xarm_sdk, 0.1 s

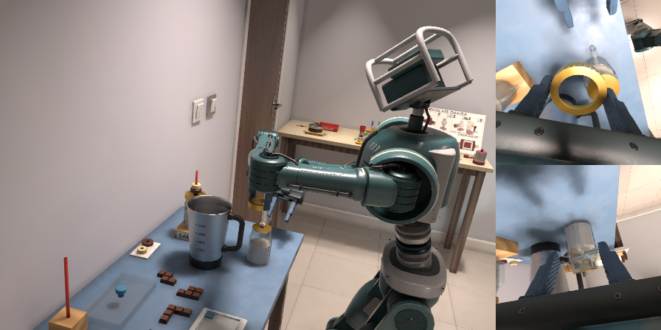R 389 -70 109, 9 74 -66, -99 12 0, 54. L 440 13 183, 1 0 -100, -81 58 -1, 70. Base. Camera 108 1249 745, 28 -90 -33, -94 -33 10
right.set_servo_cartesian([389.1, -70.3, 108.8, 179.7, 48.5, -97.2])
right.set_gripper_position(419)
left.set_servo_cartesian([440.1, 12.6, 182.6, -179.6, 0.6, -125.8])
left.set_gripper_position(540)
base.move(0.0, 0.0, 0.0)

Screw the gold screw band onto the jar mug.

right.set_servo_cartesian([392.9, -59.2, 102.5, 179.8, 50.0, -97.7])
left.set_servo_cartesian([425.2, 40.7, 174.4, -179.6, 0.6, -110.0])
left.set_gripper_position(468)
base.move(0.1, 0.0, 0.0)
